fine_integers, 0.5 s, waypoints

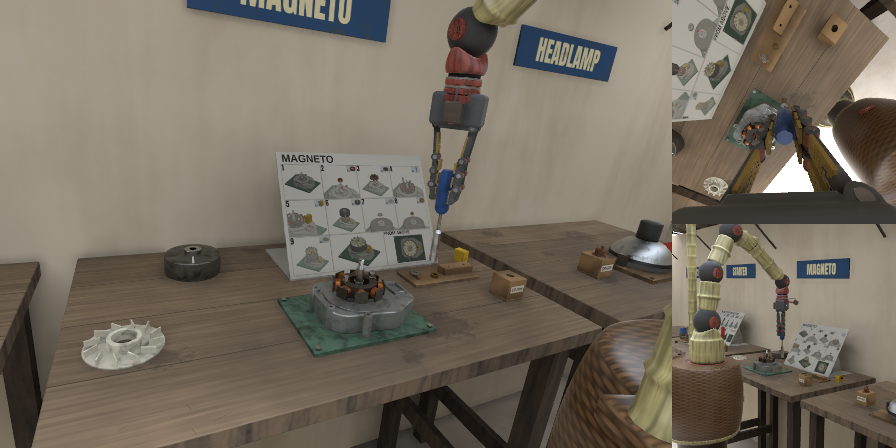R 456 242 251, 1 -1 -100, -54 -84 0, 25. Base. Camera -292 526 405, 95 -10 -30, -8 -99 10
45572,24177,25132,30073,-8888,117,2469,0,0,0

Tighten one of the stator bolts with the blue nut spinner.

41915,35053,25988,31181,-4386,24,1301,9,-14,0
